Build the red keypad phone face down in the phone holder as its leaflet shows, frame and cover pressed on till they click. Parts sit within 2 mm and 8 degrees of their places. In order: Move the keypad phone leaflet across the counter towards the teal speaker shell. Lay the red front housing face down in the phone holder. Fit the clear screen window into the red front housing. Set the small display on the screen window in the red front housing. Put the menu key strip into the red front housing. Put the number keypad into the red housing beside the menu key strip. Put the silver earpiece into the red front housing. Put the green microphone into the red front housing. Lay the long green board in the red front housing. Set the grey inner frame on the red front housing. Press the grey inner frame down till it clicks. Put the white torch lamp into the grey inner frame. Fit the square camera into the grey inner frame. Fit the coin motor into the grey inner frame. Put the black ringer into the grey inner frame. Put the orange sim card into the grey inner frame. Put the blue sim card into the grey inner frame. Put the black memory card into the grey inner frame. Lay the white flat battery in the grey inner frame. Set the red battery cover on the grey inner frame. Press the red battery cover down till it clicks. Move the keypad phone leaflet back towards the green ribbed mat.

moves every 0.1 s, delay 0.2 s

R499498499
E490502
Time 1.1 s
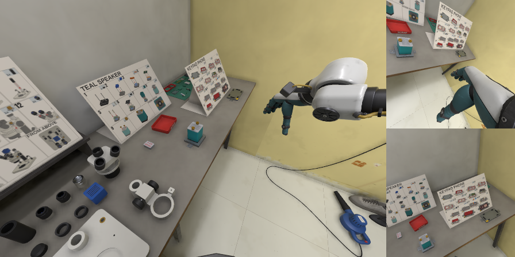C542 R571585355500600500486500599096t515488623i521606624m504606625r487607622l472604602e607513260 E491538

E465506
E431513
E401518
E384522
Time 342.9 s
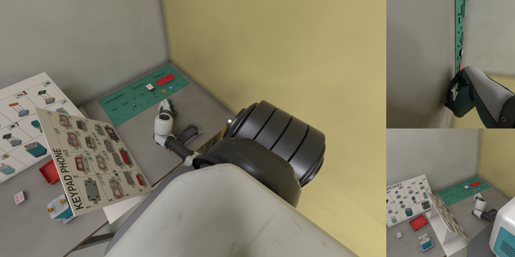C560 R471671379552564557430494571002t517533607i519556608m507544568r490541561l479540555e517631278 E450560

Rt500501499
Rm500500502r500500502l500499501
Rm500500503
Ri500500499r500500502l500500502
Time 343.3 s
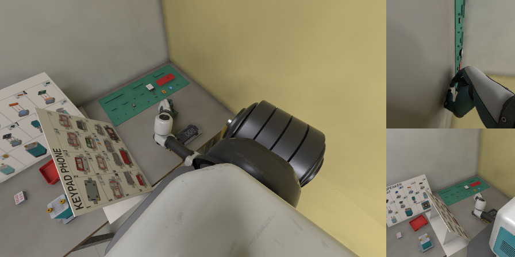C560 R471671379552564557430494571006t517532606i518561608m507544570r490541563l479540557e517631278 E450560

Rm500500502l500500502
Rr500499502
hold
hold
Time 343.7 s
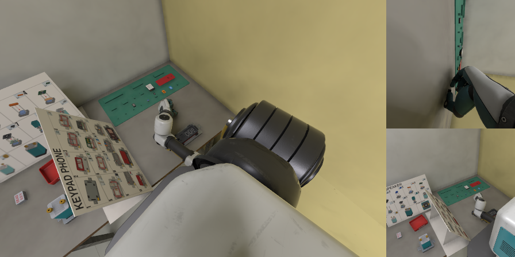C560 R471671379552564557430494571006t517532606i518562608m507543573r490541565l478540559e517631278 E450560

hold
hold
hold
hold
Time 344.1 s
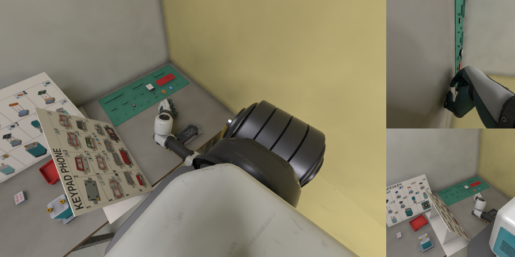C560 R471671379552564557430494571006t517532606i518562608m507543574r490540566l478539559e517631278 E450560

hold
hold
hold
hold
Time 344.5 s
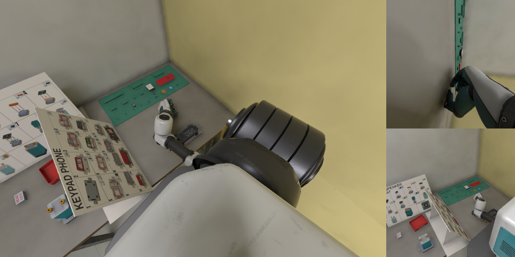C560 R471671379552564557430494571006t517532606i518562608m507543574r490540566l478539559e517631278 E450560

hold
hold
hold
hold
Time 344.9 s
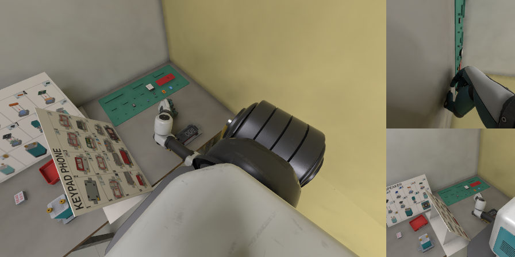C560 R471671379552564557430494571006t517532606i518562608m507543574r490540566l478539559e517631278 E450560

hold
hold
hold
hold
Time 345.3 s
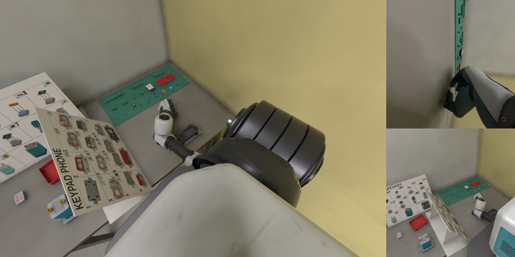C560 R471671379552564557430494571006t517532606i518562608m507543574r490540566l478539559e517631278 E450560

hold
hold
hold
hold
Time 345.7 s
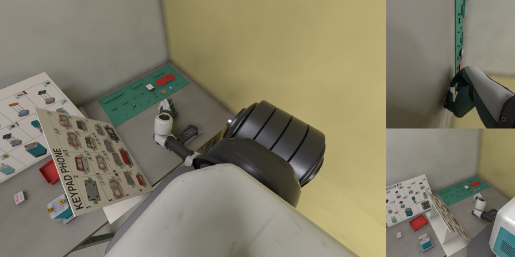C560 R471671379552564557430494571006t517532606i518562608m507543574r490540566l478539559e517631278 E450560

hold
hold
hold
R499495499
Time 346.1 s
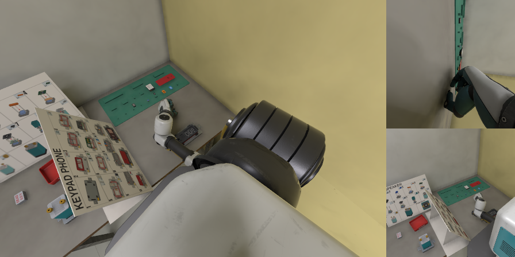C560 R471671379552564557430494571006t517532606i518562608m507543574r490540566l478539559e517631278 E450560

R500492499499500501500
R500493500494501505500
R501495500490501510500
R501496501487500512500
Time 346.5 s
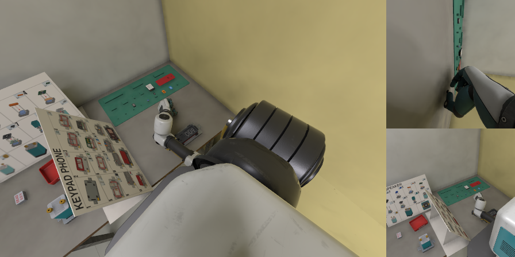C560 R471669379551566556430494571006t517532606i518562608m507543574r490540566l478539559e518631278 E450560

R502497500486500513500
R501496500486500513500
R501497500486500512500
R501497500486500512500
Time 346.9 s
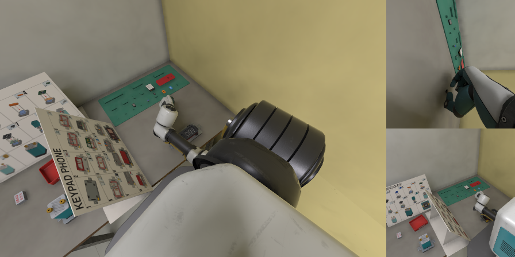C560 R471669379536584540431495572006t517532606i518562608m507543574r490540566l478539559e523631283 E450560

R501498500486500513500
R501498500486500513500
R501498501486500513500
R501498501486500512500
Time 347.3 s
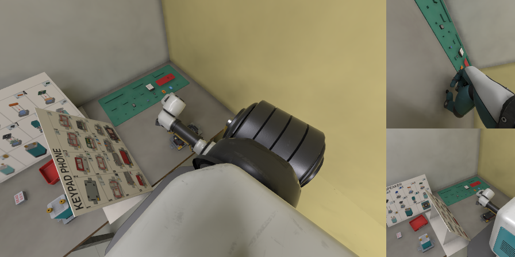C560 R471669378519596522432497573006t517532606i518562608m507543574r490540566l478539559e530629290 E450560

R502499500486500512500
R502499500486500513500
R501499500486500513500
R501499501486500513500
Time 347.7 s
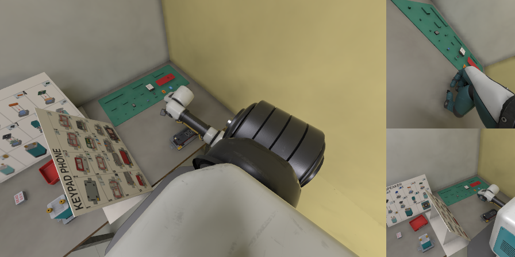C560 R471669378504600505432499573006t517532606i518562608m507543574r490540566l478539559e540624299 E450560

R502499501486500513500
R502499501486500513500
R501499500487500512500
R501500500487500512500
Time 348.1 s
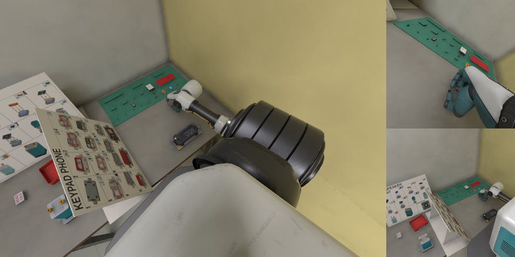C560 R471669378485598485432501573006t517532606i518562608m507543574r490540566l478539559e548618307 E450560

R501500500486500513500
R501500501486501513500
R501500501487501512500
R501500500491500508500
